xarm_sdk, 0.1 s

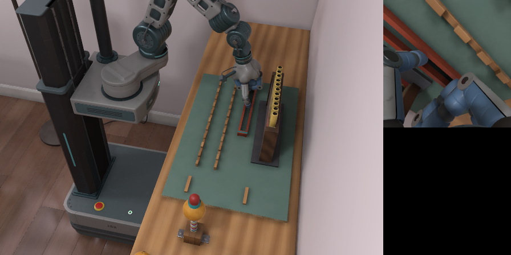R 539 73 873, 26 -1 -97, 4 100 0, 83, tips 0 -51 158, -23 0 94, 0 51 157, 17 0 122. Base. Camera 552 -1054 1877, -14 67 -73, 98 21 1
arm.set_servo_cartesian([539.3, 72.9, 873.5, 180.0, 15.0, 178.0])
arm.set_gripper_position(440)
arm.move_thumb(0.0, -51.3, 157.5)
arm.move_index(-22.8, 0.0, 94.0)
arm.move_middle(0.0, 50.7, 157.2)
arm.move_ring(17.2, 0.0, 122.2)
base.move(0.0, 0.0, 0.0)

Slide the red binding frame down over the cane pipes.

arm.set_servo_cartesian([535.3, 86.5, 873.4, 180.0, 15.0, 178.0])
arm.set_gripper_position(462)
arm.move_thumb(0.0, -51.4, 157.2)
arm.move_index(-23.2, 0.0, 97.9)
arm.move_middle(0.0, 54.5, 158.2)
arm.move_ring(24.3, 0.0, 109.2)
